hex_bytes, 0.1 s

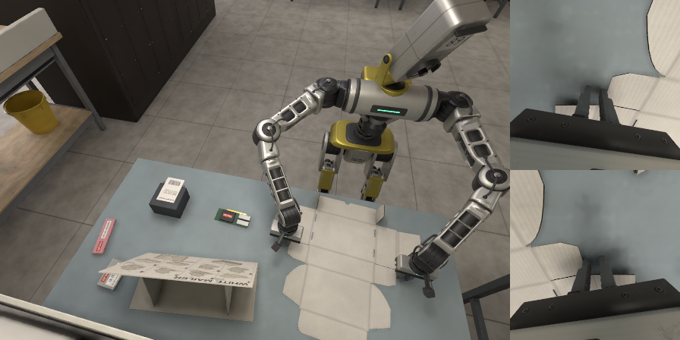R 100 995 414, -1 100 0, -95 0 30, 16. L 511 996 284, 0 100 1, -95 0 30, 16. Base. Camera 1008, -1 79 61, 100 1 0

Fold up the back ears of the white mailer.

8057F37F0800800800D9D80980C7E7800800800DA1800800800
